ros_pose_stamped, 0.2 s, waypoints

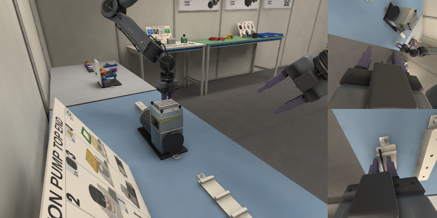R 129 -222 24, 0 0 -100, 93 -38 0, 25. L 300 283 227, 0 -71 -71, 0 -71 71, 58. Base. Camera 854 408 434, -67 -61 -42, -66 75 -3
right_pose: {position: {x: 0.1287, y: -0.2217, z: 0.0244}, orientation: {x: -0.830, y: -0.557, z: 0.001, w: 0.001}}
right_gripper: {position: 0.0249}
left_pose: {position: {x: 0.3002, y: 0.2828, z: 0.2274}, orientation: {x: 0.924, y: 0.000, z: 0.002, w: 0.383}}
left_gripper: {position: 0.0577}
base: {forward: 0.0000, left: 0.0000, turn_left: 0.000}

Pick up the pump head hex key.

right_pose: {position: {x: 0.1287, y: -0.2215, z: 0.0246}, orientation: {x: -0.830, y: -0.557, z: 0.000, w: 0.001}}
right_gripper: {position: 0.0000}
left_pose: {position: {x: 0.3004, y: 0.2829, z: 0.2273}, orientation: {x: 0.924, y: 0.000, z: 0.002, w: 0.383}}
base: {forward: 0.0001, left: 0.0000, turn_left: 0.000}
